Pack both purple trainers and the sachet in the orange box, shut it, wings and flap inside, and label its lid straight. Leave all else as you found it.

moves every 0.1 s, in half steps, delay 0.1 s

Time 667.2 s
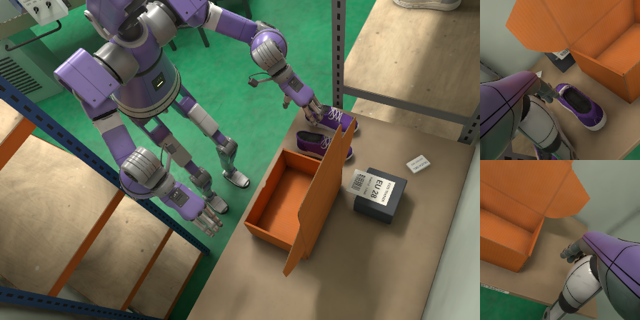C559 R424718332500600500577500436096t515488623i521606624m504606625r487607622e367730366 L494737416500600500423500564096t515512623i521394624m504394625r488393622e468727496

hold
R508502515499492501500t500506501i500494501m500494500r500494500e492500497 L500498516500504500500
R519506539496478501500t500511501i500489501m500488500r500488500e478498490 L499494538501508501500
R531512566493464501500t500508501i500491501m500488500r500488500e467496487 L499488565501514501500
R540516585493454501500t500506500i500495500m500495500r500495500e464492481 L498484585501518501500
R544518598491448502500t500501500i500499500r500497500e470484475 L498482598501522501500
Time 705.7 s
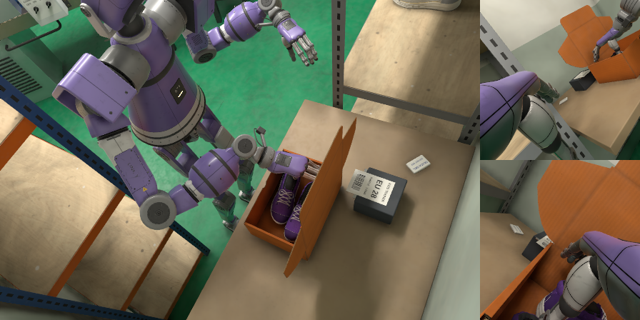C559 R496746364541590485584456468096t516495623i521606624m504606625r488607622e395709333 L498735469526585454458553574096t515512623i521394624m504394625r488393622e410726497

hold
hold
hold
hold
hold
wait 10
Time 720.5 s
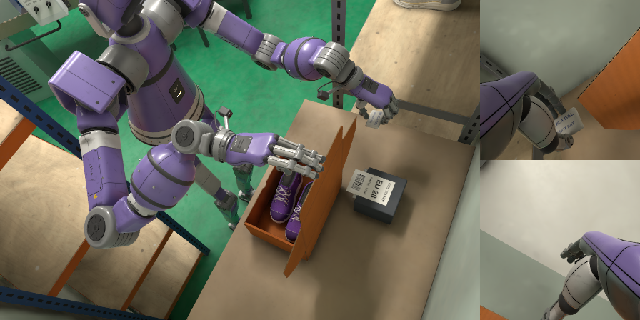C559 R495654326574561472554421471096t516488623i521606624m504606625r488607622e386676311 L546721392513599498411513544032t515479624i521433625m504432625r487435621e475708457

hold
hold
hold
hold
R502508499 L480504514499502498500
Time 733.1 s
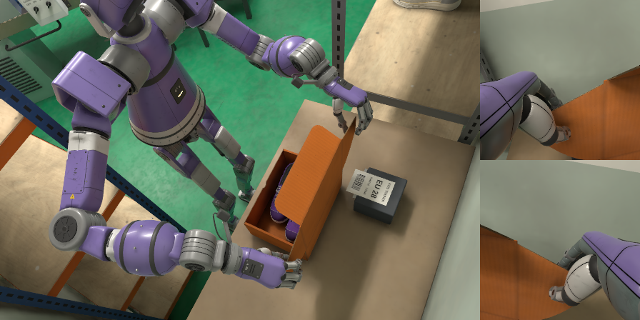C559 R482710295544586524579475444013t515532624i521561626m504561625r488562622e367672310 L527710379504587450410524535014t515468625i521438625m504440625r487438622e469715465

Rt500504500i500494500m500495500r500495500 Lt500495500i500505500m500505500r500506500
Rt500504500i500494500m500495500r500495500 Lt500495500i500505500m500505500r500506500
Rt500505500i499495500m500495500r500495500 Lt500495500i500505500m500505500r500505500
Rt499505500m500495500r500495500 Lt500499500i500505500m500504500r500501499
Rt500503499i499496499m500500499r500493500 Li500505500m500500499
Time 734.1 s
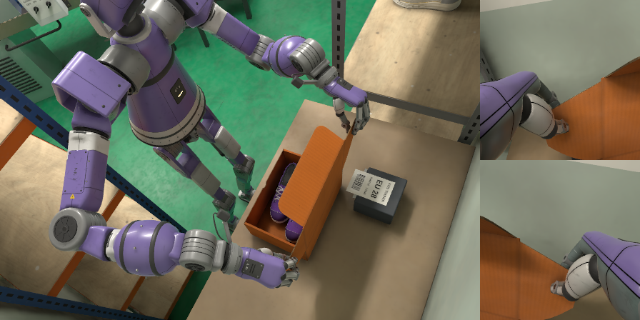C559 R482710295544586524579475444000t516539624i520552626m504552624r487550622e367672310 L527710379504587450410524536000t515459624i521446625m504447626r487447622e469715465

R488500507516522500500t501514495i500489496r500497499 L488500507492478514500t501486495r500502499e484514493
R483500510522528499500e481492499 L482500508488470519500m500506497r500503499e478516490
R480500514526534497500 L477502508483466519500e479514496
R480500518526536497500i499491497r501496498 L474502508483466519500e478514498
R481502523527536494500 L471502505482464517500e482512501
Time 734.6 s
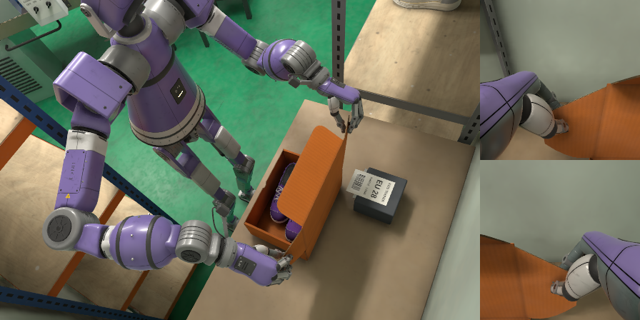C559 R478709297550582527565485426000t515539624i522551626m504551624r487550623e363671310 L523710380504582443402515514000t515460625i521447625m504447626r487447622e464718464

R481502527525536491500 L469502502479464516500e477514497
R482502529521536488500 L467502498479464512500e476514498
R485502534520536486500 L462504494479462507500e479512500
R488502535515534487500 L465502490480464505500e487508501
R493502532511528487500 L469502490484472500500e494504497
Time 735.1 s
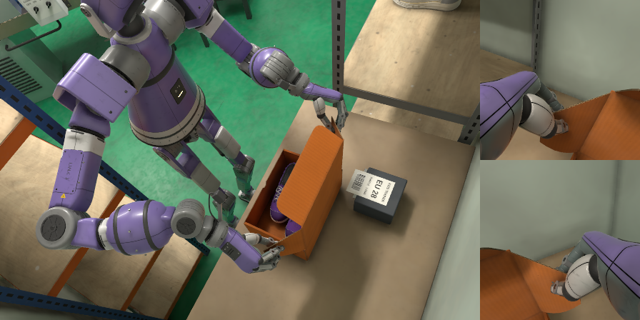C559 R474710304566572524536498407000t515539624i522551626m504551624r487549622e358672311 L515710380516571432402502479000t515460625i521447625m504448625r487448622e459722464

R498502524506520490500 L479502491490482499500e498502497
R501500513502510495500 L490502494e499500498
Rt501515495i498490496m500499500r500499500 Le499498498
L499500498500500500500
hold
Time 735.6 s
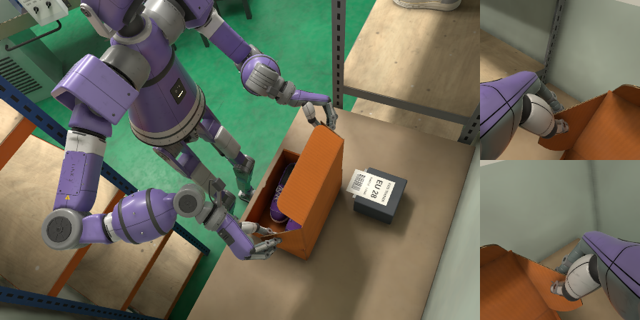C559 R473709308574566516521500402000t515539624i522552626m504551624r487548621e358676312 L511710379526566430406500465000t515459625i521447625m504448625r488449621e458722464

Lt502485494m500504498
R500500504502500499500t501508498i499493498 L498500497498500501500t501491497i500504499m500502499
R500500509501504497500t500501500i500499500m500499500r500499500 L494500494497496499500t500499500i500501500m500501500e504498500
R501500513501506497500t500499500i500501500m500501500r500501500 L489502493497494499500t500501500i500499500m500499500r500499500e508498498
R502502520501508497500t500498500i500501500m500502500r500502500 L485502490497490499500t500502500i500499500m500498500r500498500e504498491
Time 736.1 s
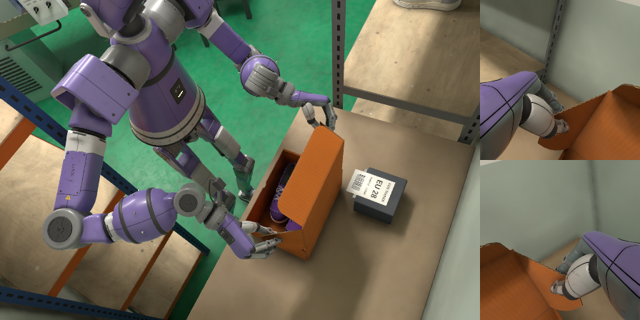C559 R473710309574565515520500402000t515539625i521553627m504551625r487548622e358677312 L510710378527565429407500464000t515460625i521446625m503448625r488449621e458722463

R502502524500512496500i500502500m500503500r500504500 L482502485496488498500t500502500i500498500m500497500r500497500e496500481
R504500528502514495500t500497500m500503500r500504500 L480500481495486496500t500503500i500498500m500497500r500496500e487502473
R508502530502516495500t500494499i500509498m500508500r500511500 L478502478494482497500t500507500i500493499m500493500r500491500e479506463
R511502531501520493500t500496500r500511500 L478502473494480497500i500492499
R511502531500520491500i499508498m500506501 L482502473494480497500t500504499i500493499r500494501
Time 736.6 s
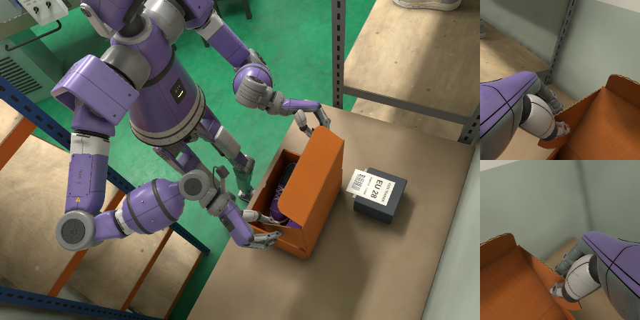C559 R474710315578562507509500400007t515535625i521558627m504555624r487553622e363683314 L506710375537562431412500453007t515464625i521441626m503443625r488444621e456723458

R512500525500518491500i499503498 L486500476494484497500i500496500
R511500519501512493500i499500499 L490500483495488496500i500498500m501499500
R505502509501506497500i500498499
Ri500497500 Li500501500
Ri500496500
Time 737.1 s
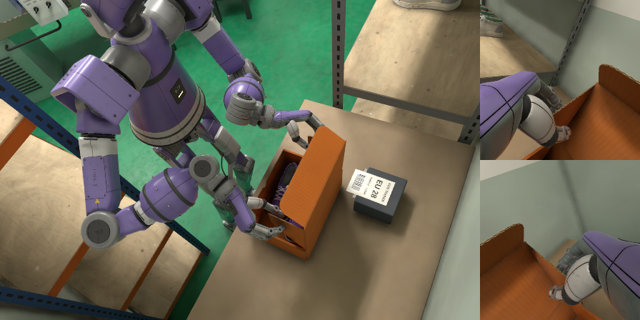C559 R476709320582557497496500400016t515532625i520566624m504562625r487562622e370693317 L503710370548557434419500442017t515468624i521433625m504438625r488438622e451723450

Ri500495501 Li500503500
Lm500501500
R501500502i501495500 Li500503500
hold
Li500503500
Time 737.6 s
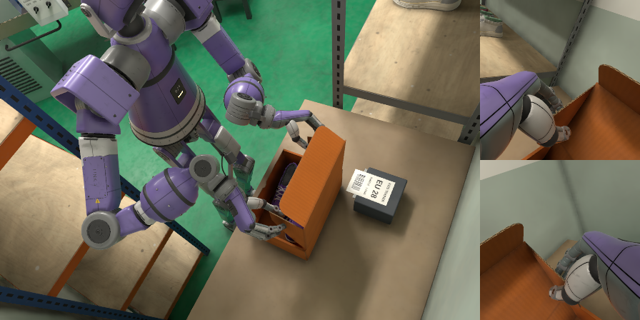C559 R476710320582557497496500400014t515532625i521562626m504562625r487562622e370693317 L503710370548557433419500442016t515468624i521435625m504439625r488438622e451723450

R500500500t500506500i500499500m500495500r500494500 Lt500497500i500499500m500504500r500505500
Ri499500500
Rt500501500m500494500r500494500 Lm500505500r500506500
Rm500494499r500494500 Lt500497500m500499500r500506500
Rt500505498i500496499m500498499r500497500 Lt500497500r500506500
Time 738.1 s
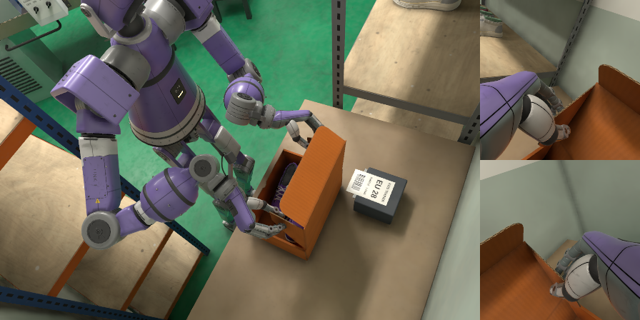C559 R476710320582557497496500400009t515536625i521563626m504558626r487557622e370693317 L503710370548557433419500442012t515465624i521434625m504441626r488443622e451723450

Rt501513496i500494498
Rt501517494i500491497m500497497 Lt500497500
Rt501513496i500490497m501494497 Lt500497500
Rt500507498
Lt500497500
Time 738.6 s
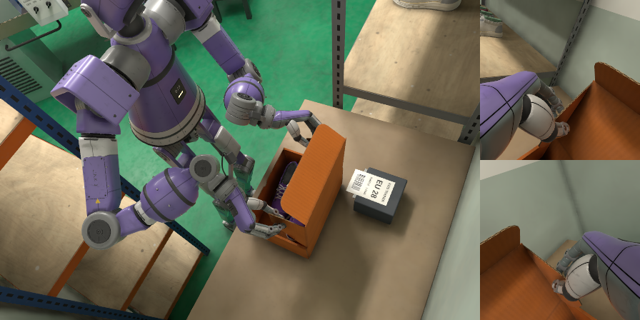C559 R476710320582557497496500400001t516543622i521561625m504557625r487553622e370693317 L503710370548557434419500442010t515461624i521434625m504439626r488449622e451723450

Rm500494497 Lt500499499i500502499m500502499r500493500
Lt500494498i500505499m500504499
Lt501489496i500508498m500506498
L499500498t501489496i500508498
R496504505 L496504500498500501500m500506497r500501499
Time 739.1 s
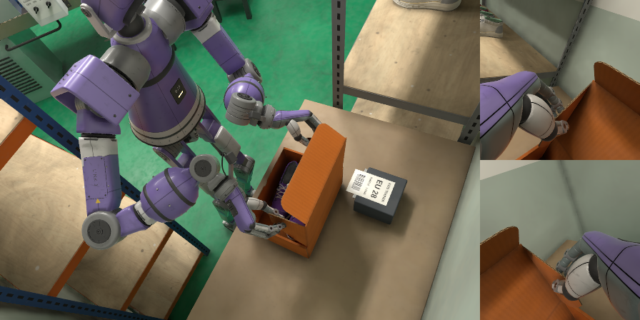C559 R476710320582557496495500400000t516543623i521560625m504556625r487553622e370693317 L503710370548557434419501442006t516458623i521435625m504439626r488442622e451723450

R487510510 L486510503t500495498i500508498m500507497
R477518513501498497500 L475518509497502499500
R472524516500498496500 L468526513496504498500r500501500
R469532518500496496500 L467532514495504498500
R469536518502496495500 L467536514495504498500e483514542
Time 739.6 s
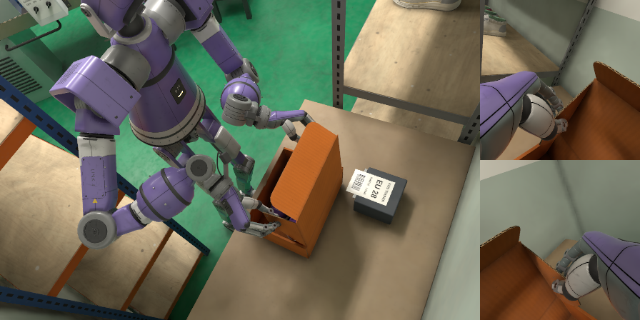C559 R472713322583556496496500400000t516542623i522560625m504556625r487553622e366693318 L499713372549555433419501441003t516456622i521436625m504440625r488443621e448725454

R469538515502496495500 L471538514495506498500
R473540513501494493500e467492503 L474540515495506498500
R474544510501494493500e469490502 L476544514495506498500
R475546509503494494500 L479546512495508498500
R481540506503492494500 L484540512495508498500
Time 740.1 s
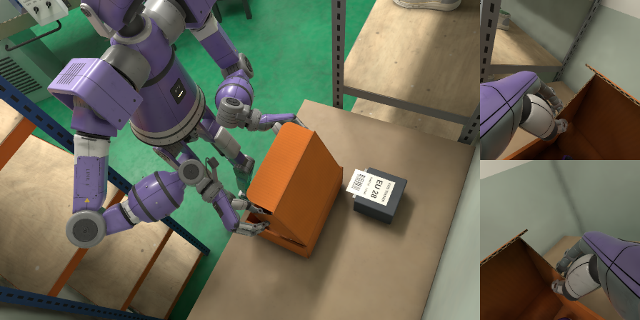C559 R464722326586550498498499400000t516542623i521559625m504556625r487553622e357692319 L492722377549551429418500443003t516456622i521436625m504441625r488444621e443729465

R486536503502492496500 L487538510495508498500
R490526503501494497500e483504507 L491526505
Re490506506 L496514500498504501500
hold
hold
